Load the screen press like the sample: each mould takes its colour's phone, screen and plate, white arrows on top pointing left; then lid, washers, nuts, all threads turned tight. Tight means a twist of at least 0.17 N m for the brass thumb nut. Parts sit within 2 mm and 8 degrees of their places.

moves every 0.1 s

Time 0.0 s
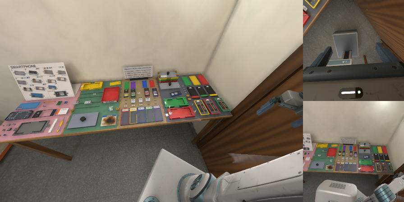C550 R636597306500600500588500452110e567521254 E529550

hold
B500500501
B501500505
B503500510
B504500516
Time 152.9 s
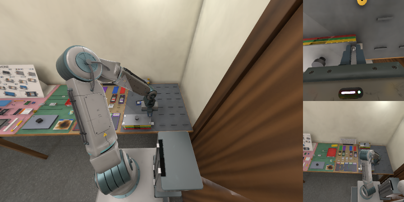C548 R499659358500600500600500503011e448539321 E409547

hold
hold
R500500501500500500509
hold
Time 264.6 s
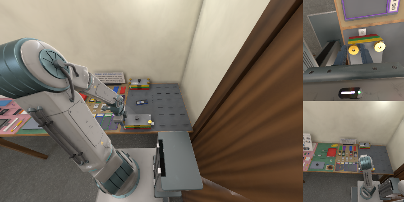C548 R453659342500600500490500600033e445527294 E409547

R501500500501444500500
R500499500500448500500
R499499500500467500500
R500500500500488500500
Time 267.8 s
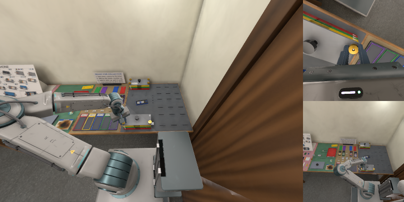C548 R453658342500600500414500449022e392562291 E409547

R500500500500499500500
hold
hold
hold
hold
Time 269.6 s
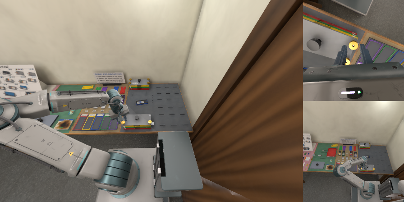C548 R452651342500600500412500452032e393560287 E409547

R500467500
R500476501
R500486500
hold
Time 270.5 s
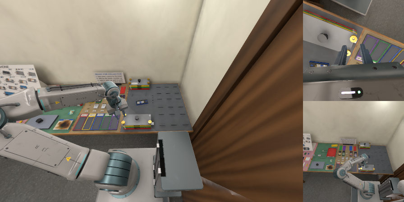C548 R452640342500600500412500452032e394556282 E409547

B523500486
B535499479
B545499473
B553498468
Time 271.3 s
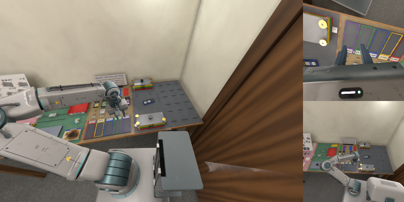C548 R452640342500600500412500452032e394556282 E409547

B563498461
B558498465
B551498470
B541499475
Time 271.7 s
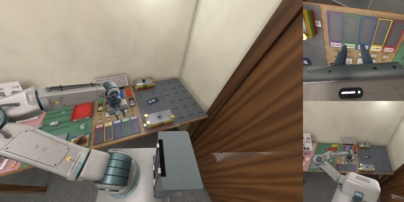C548 R453640342500600500412500452032e394556282 E409547

B531499482
B520499489
hold
hold
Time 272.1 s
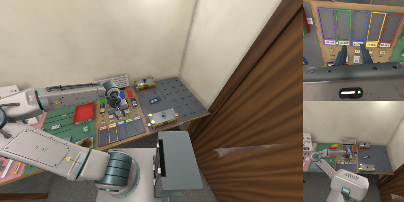C548 R453640342500600500412500452032e395556282 E409547

hold
hold
hold
hold
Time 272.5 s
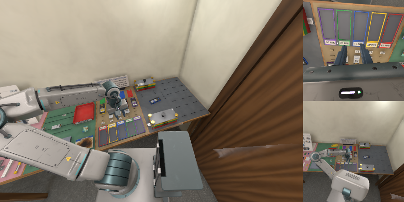C548 R453640342500600500412500452032e394556282 E409547

hold
hold
B500500500 E502501
E518505
E547512
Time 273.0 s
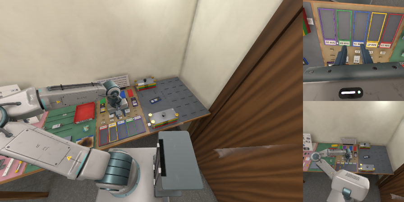C548 R454640343500600500411500453032e395556284 E410548

E581520
E607526
E617529
E609527
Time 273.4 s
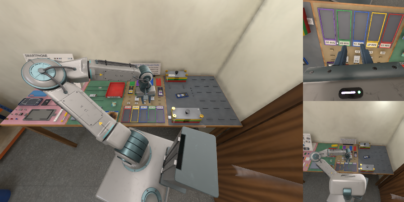C553 R501638354500600500400500491032e423554322 E432553

E582521
E548512
hold
hold
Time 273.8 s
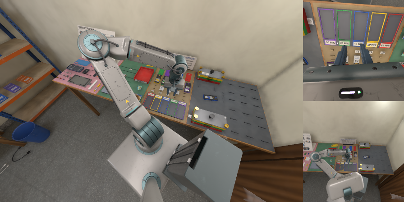C558 R535637351500600501402500519032e452553342 E448557

hold
hold
hold
hold
R493493504500493500500
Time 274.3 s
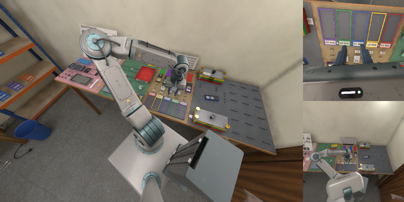C558 R536637351500600500402500519032e452553342 E449557

R483486510500483500500
R467485518500469500500
R455489525500456500500
R449494529500450500500
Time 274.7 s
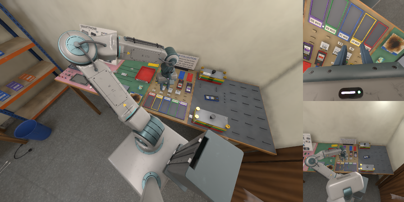C558 R524631358500600500403500477032e444549329 E449557

R448497529500449500500e485489462
R448499530500448501500e491489467
R448499530500448501500e498488472
R448499530501448501500e502488478
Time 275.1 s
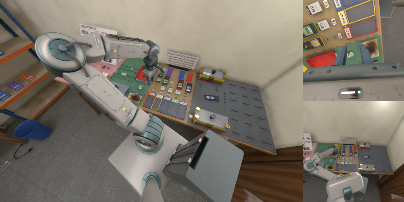C558 R498630372500600500456500410032e440544314 E449557

R448500529501448501500
R448500530500449500500
R447500530500449500500
R447500530501449501500
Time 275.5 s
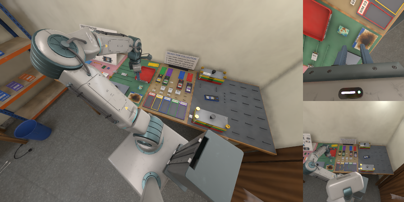C558 R476631385501600499531499405032e442541310 E449557

R448500529501448501500e504499507
R449500530500448501500e501504512
R448500530500449500500e501507516
R449500530500449501500e500508518
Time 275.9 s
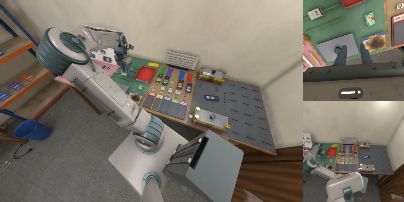C558 R453630397501600499589499454032e443542315 E449557

R449499529501448501500e498511521
R448500530501448501500e497515523
R448501530501448501500
R449505530500448500500
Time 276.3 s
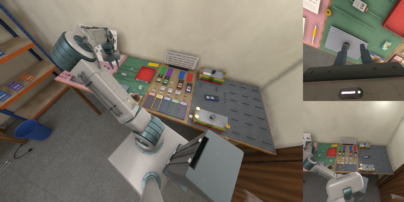C558 R433631409500600500598500520032e442548325 E449557

R449510530500449500500
R451521529500452501500
R456533526501456501500
R466545520501464501500e490543527
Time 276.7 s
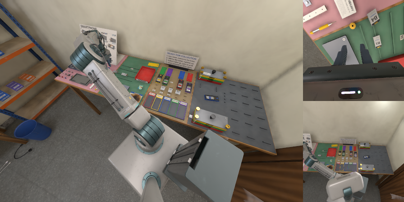C558 R412639421501600500560500580032e440563339 E449557

R475551515500474501500
R486549509500485500500
R494541505501493500500
R498529501
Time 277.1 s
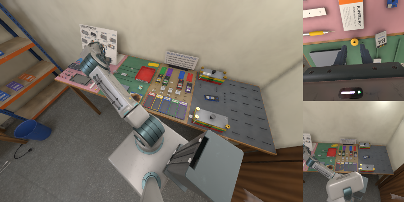C558 R405659425501600500536500593032e437578346 E449557

R499519500
R500509501
R501503500
hold
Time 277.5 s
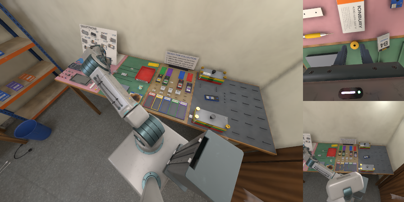C558 R404664425500600500536500593032e436580347 E449557

hold
hold
R502506502
R504512502
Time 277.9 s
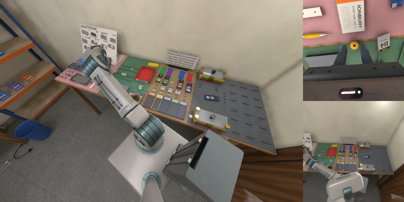C558 R405666426500600500537500593032e436580347 E449557

R503515502
R501514501500499501500
R500512500
R500510499
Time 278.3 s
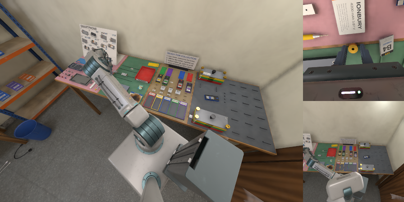C558 R406671426500600500536500593032e436583348 E449557

R500506500
hold
hold
hold
R500500500500500500484
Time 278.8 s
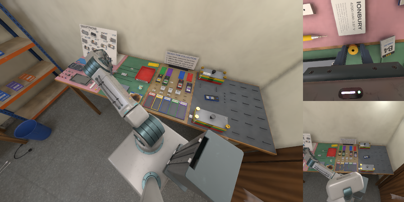C558 R406672426500600500536500593032e436583349 E449557

hold
hold
hold
R500493500
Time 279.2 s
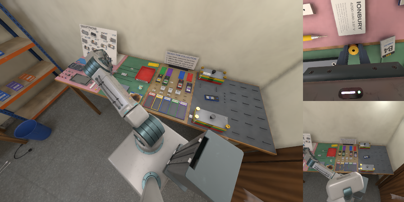C558 R406672426500600500536500593024e436584349 E449557

R501482499500500500492
R506467497
R513454493e504467487
R524450488e506458481
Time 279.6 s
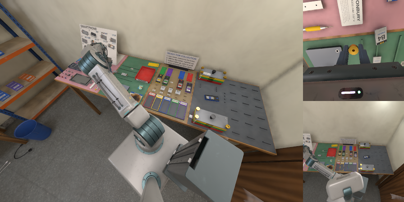C558 R409657424499600500536500593024e437574345 E449557

R536456481
R546468477
R552479474499499499500
R554488472
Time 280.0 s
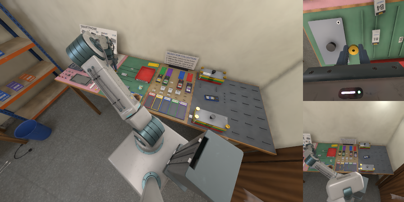C558 R427645415499600500535500593024e444554335 E449557

R556495471e521466479
R557499471e522471481
R557500471500499499500e524473483
R557500472e526475485
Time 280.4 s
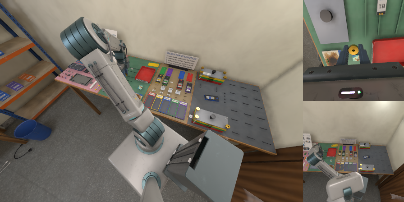C558 R454644401500600500534500594024e454540327 E449557

R557499472e527477486
R556500471e527480487
R557500471500499500500e528481488
R556500472
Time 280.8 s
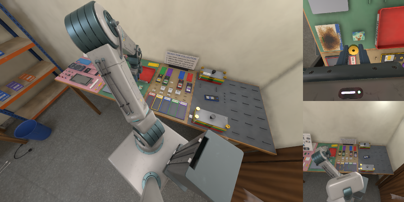C558 R478644389499600500533500594024e467531322 E449557

R556499472
R556500472
R557500471500499499500
R557500472
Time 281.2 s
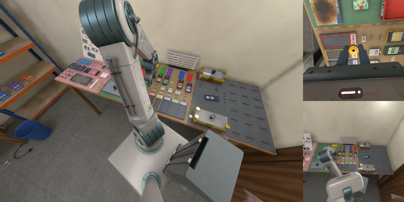C558 R503644377499600500533500595024e480525317 E449557

R556500472e523493493
R556500472e521495495
R556500471e522496496
R557500471499499499500e522498498
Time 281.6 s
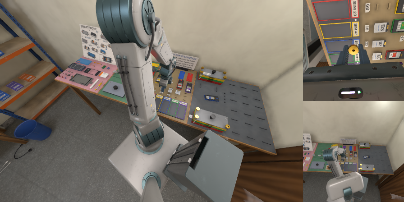C558 R524644366499600500533500595024e490522314 E449557

R557499472e521499501
R556500472e521500504
R557500471500500500500e521502508
R557500471500499500500
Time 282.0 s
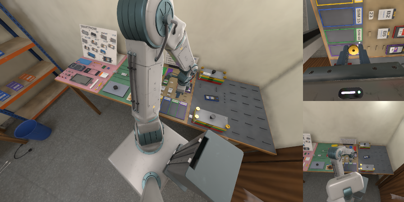C558 R551644352499600500531500595024e500522316 E449557

R557500472
R556500472
R556500472
R556500471500499499500
